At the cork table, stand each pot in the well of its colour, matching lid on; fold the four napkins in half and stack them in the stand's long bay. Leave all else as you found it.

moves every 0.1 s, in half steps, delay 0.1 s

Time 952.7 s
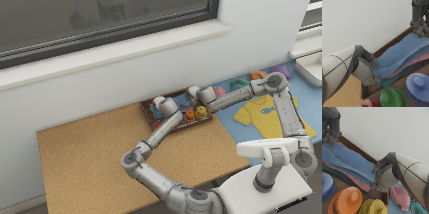C547 R541813561493599516463483591026t515529634i525572635m506572635r489572631e635735508 L498814544494598516536517408027t515471634i525428635m507428635r488427631e467789437

R500466498 L502464498
R502462498 L500458498
R502456496e498472492 L500454498e498470508
R504454496 L502452494
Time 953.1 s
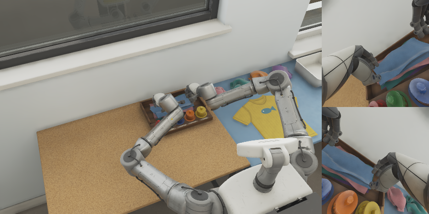C547 R541806561493598516463483591026t515529634i525572635m506572635r489572631e636731507 L498807545494598516536517409026t515471634i525428635m507428635r488427631e467785438

R506454496500502498500 L502450490498500500500
R508454494498502498500 L500452488496500498500
R510454490496500498500 L500454486494500498500
R512456488494500498500 L500454484494500498500
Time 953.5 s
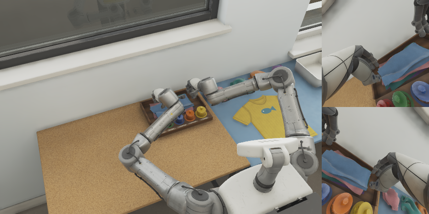C547 R542796560494599515464484592026t515529634i525572635m506572635r489572631e637724505 L498797543494599514536515408026t515471634i525428635m507428635r488427631e466779439

R512458490494500498500e502470488 L500454482494500498500
R512460490494500496500 L502458482494500498500
R510466490494500496500 L500466486494500498500
R510472492 L500470488496500498500
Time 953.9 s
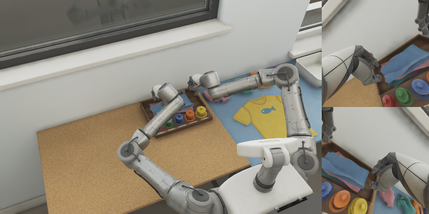C547 R544788557496599510463489592026t515529634i525572635m506572635r489572631e639717502 L498788539496599510537511408026t515471634i525428635m507428635r488427631e465773439

R508478494498500498500 L500480490
R506486496 L500486494498500500500
R502494496498500500500
L502496498
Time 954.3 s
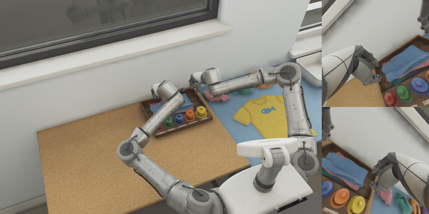C547 R546784556497600509463491593026t515529634i525572635m506572635r489572631e641714501 L498784538497600508537509407026t515471634i525428635m507428635r488427631e465771440

hold
hold
R506496494t500498500i500502500m500502500r500503500 L502496492t500503500i500497500m500497500r500497500
R510496490t499495500i500506500m500506500r500506500 L502496486t499506500i500494500m500493500r500494500
R516494484t499491500i500509500m500509500r500509500 L501494476t499509500i500491500m500491500r500491500
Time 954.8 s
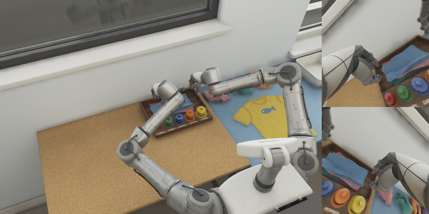C547 R546784556496600508463491593027t515529634i525572635m506573635r489573631e641714501 L498784537497600508537509407028t515471634i525427635m507428635r488427631e465770439

R521492477t498490500i500510500m500510500r500510500 L501494468498500498500t498510500i500490500m500490500r500490500
R527492469498500498500t498489500i500510500m500510500r500511500 L503492460t498511500i500489500m500490500r500489500e484498482
R533492465496500498500t498489500i500511500m500511500r500511500 L503492454t498511500i500489500m500489500r500489500e482496480
R537490461t498489500i500511500m500511500r500511500 L503490448498500500500t498511500i500489500m500489500r500489500
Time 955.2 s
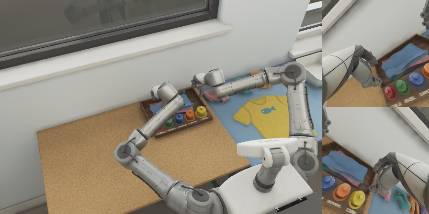C547 R550783552497600508463491593050t513517634i525584635m507585635r489585631e646713500 L498783531497600508537508407052t513483634i525415635m507415635r488414631e461770436

R539490459498500498500t498489500i500511500m500511500r500511500e534484487 L503488444496500498500t498511500i500489500m500489500r500489500
R539490459496500498500t498489499i500511500m500510500r500511500e532482485 L505490444t498511500i500489500m500489500r500490500
R539490459t498489499i500510500m500510500r500510500 L503490444496500498500t498511500i500490500m500489500r500490500
R539490459496500498500t498490500i500510500m500511500r500510500 L503490446t498510500i500490500m500489500r500490500
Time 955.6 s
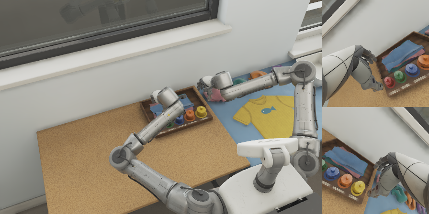C547 R558781543497600506463493593079t511503634i525599636m507599635r489600631e655709497 L498781519498600507537507407080t511497634i525400635m507401635r488400631e457770430

R539488459t498490499i500510499m500511500r500509500 L503490444496500500500t499509499m500490500r501491500
R537490459496500498500r500507500 L503490444496500500500i500495500r501493500e479478472
R539490459 L503490444496500498500i500497499e475462467
R539490459t500499500 L503488446496500498500i500498500r500499500e477468467
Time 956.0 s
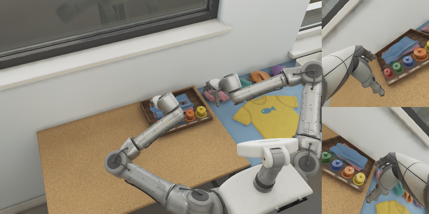C547 R566779535498600504463495593103t509491633i525612635m507612635r489612631e663707494 L499779508498600505537505407104t509509633i525389635m507388635r489388632e452769424

R539490459496500498500 L503488444496500498500e479470466
R539490461 L503488444496500498500e477462461
R537490461496500498500 L503490446496500498500e479468462
R537490461 L503490448496500498500
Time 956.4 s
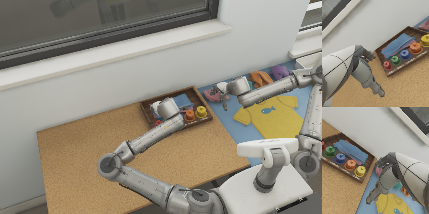C547 R575778526499600503463497593103t509490633i525612635m507613635r489613631e672705489 L499778496499600503537503407104t509510633i525387635m507387635r489387632e446761415

R535490465498500498500 L503490450
R529492469498500498500e522492483 L503490456496500498500
R523494475 L503494466
R518496482498500498500 L501496476
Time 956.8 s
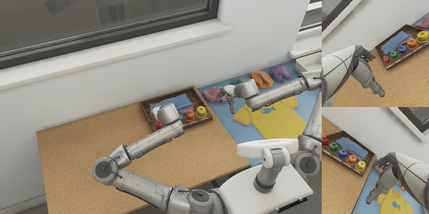C547 R582776518499600501463498593103t509490633i525612635m507613635r489613631e680704485 L500776485500600501537501407104t509510633i525388635m507387635r489387632e443758409

R510496488 L502496484
hold
R502498496
R502498498
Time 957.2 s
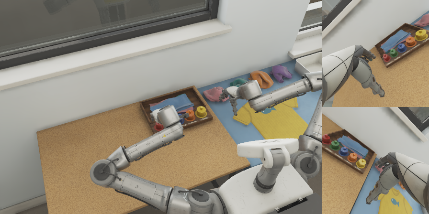C547 R584775516500600501463499593103t509490633i525612635m507613635r489613631e682704483 L500775482501600500537500407104t509510633i525388635m507387635r489387632e442757406

hold
hold
hold
hold
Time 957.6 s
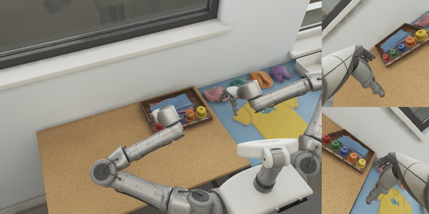C547 R585775516500600500463500593103t509490633i525612635m507613635r489613631e682704483 L500775482500600500537500407104t509510633i525388635m507387635r489387632e442757407

hold
hold
hold
hold
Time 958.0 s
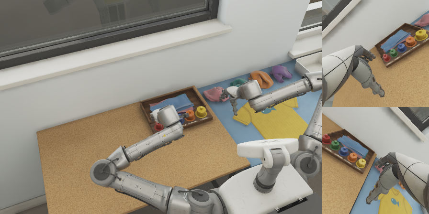C547 R585775516500600500463500593103t509490633i525612635m507613635r489613631e682704483 L500775482500600500537500407104t509510633i525388635m507387635r489387632e443757407

done
